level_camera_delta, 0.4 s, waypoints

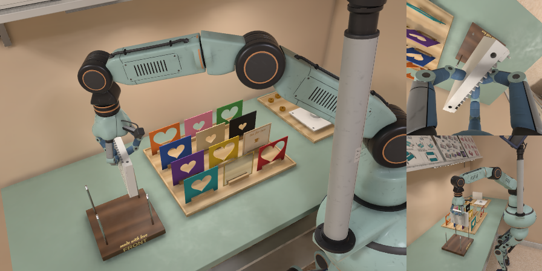R -243 613 685, 0 100 0, -88 0 -48, 21, tips 0 -25 133, 12 10 131, -12 9 130. Base. Camera 876, -2 62 78, 100 4 0

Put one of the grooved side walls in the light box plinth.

R520506508500495498485t500511493i494489493m498495500 B500500500
